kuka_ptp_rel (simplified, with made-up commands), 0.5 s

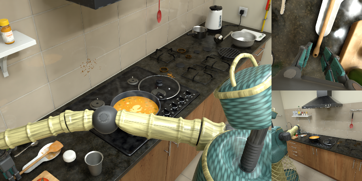R joints 96 -6 52 31 -56 -81 -41, 1002 55 30, -3 -8 -100, -95 32 0, 40. Torso joints 630. Base. Camera 162 608 1098, 29 -76 -58, -94 -35 -1

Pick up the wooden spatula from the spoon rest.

PTP_REL {A1 -1.37, A2 -0.70, A3 -0.50, A4 -1.61, A5 0.10, A6 0.45, A7 -0.60}
